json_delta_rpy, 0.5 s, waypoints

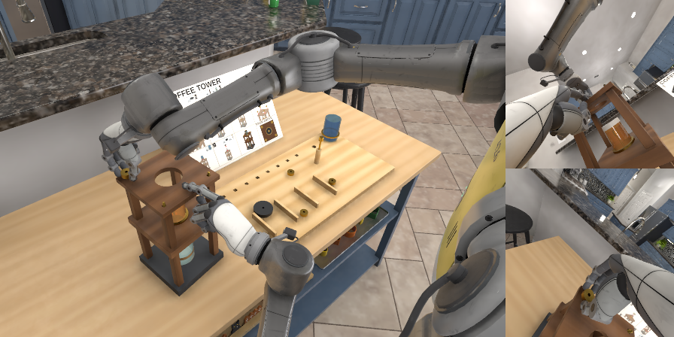R 725 128 321, 0 -1 -100, 100 -5 0, 21, tips 16 34 133, 26 70 135, 7 72 134, -11 43 68. L 570 90 251, 87 6 -49, -49 -4 -87, 0, tips 27 -85 102, 31 -119 131, 5 -44 70, -11 -40 63. Base. Camera 186 463 836, 42 -64 -65, -83 -56 2

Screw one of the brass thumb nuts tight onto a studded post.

{"right": {"position": {"x": 2.1, "y": -0.2, "z": -0.1}, "rotation": {"roll": 0.4, "pitch": 0.0, "yaw": 41.7}, "thumb": {"thumb_x": -0.4, "thumb_y": 0.2, "thumb_z": 0.6}, "index": {"index_x": -0.7, "index_y": -0.2, "index_z": -0.2}, "middle": {"middle_x": 0.4, "middle_y": -5.1, "middle_z": 0.5}, "ring": {"ring_x": 0.0, "ring_y": 0.0, "ring_z": 3.0}}, "left": {"position": {"x": 0.4, "y": 1.2, "z": -5.1}, "rotation": {"roll": 0.4, "pitch": 1.0, "yaw": 0.1}, "thumb": {"thumb_x": 0.3, "thumb_y": -0.1, "thumb_z": 0.3}, "index": {"index_x": -1.2, "index_y": 19.4, "index_z": 5.5}, "middle": {"middle_x": 0.1, "middle_y": 0.2, "middle_z": -1.2}, "ring": {"ring_x": 0.0, "ring_y": -0.1, "ring_z": 0.4}}, "base": {"forward": -0.1, "left": 0.0, "turn_left": 0.0}}
